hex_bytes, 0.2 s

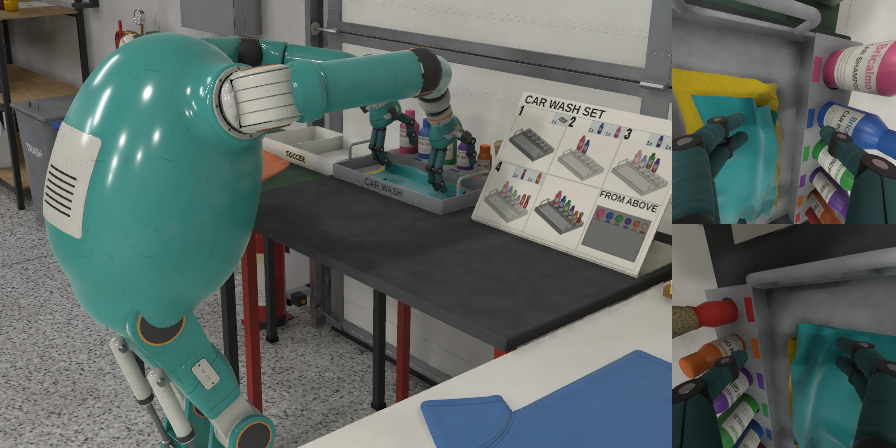R 283 607 2030, 33 91 25, -72 41 -56, 96, tips 0 -49 145, 12 63 144, -12 65 144. L 153 597 2188, 33 91 26, 72 -42 56, 81, tips 0 49 146, 12 -50 146, -12 -48 146. Base. Camera 1468, 0 34 94, 100 1 0

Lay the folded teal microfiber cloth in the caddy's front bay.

7FC7F06827F77FD80450680080080080076580F80074F81380D7E769083B7EF7FA5BF800800800800800800800800800800800800
